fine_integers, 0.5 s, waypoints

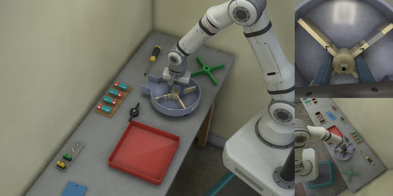R 491 113 67, 0 -1 -100, 86 51 -1, 40. Base. Camera -209 954 1268, 48 -46 -75, -69 -72 0
49120,11304,6700,-15609,-27250,117,3974,0,0,0

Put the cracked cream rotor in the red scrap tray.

47635,15640,14648,-15487,-27341,29,3402,-16,0,5
